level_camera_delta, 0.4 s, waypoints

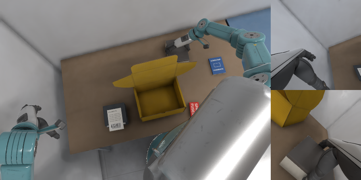R 144 1052 596, -12 99 -1, -99 -12 -11, 96, tips 15 -12 121, 21 113 119, 4 111 123. L -350 600 106, 0 100 0, 67 0 -74, 96, tips 15 12 123, 21 -106 124, 4 -106 125. Base. Camera 1096, -10 94 32, 99 10 0

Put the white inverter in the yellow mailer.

R503444494500500500498t500528504i499479506m500487502 L500500499500500500500 B500500500
